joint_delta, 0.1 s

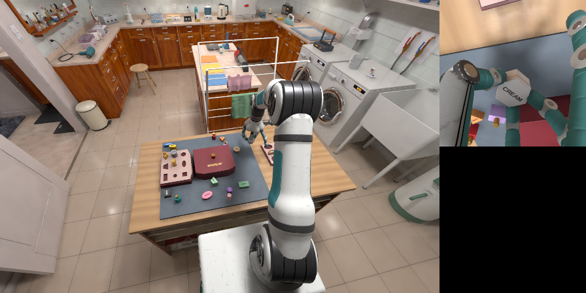R joints 13 39 89 0 51 -129, 643 -137 137, 1 0 -100, -43 90 -1, 35, tips 0 -25 146, 90 -29 145, 15 20 146, -15 21 146, -94 -30 144. Torso joints 756. Base. Camera 20 171 839, 64 -12 -76, -19 -98 0

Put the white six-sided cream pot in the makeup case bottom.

R563499501499500517486t500515493i500500500m491489494r508488494l500500500
